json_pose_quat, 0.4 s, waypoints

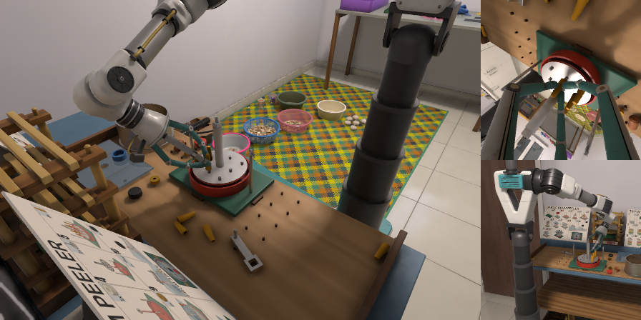R 469 -298 104, -57 35 -75, -24 -94 -25, 11, tips 0 -13 198, 8 5 198, -11 7 199. Base. Camera 866 172 567, -60 -53 -60, -65 76 -2
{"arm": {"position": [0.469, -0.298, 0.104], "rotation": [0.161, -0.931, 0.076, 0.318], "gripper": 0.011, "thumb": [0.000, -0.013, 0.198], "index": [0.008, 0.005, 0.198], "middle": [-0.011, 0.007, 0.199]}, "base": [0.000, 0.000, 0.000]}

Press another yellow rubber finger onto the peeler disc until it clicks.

{"arm": {"position": [0.469, -0.298, 0.093], "rotation": [0.156, -0.928, 0.081, 0.329], "gripper": 0.000, "thumb": [0.000, -0.009, 0.197], "index": [0.007, 0.004, 0.197], "middle": [-0.006, 0.001, 0.197]}}
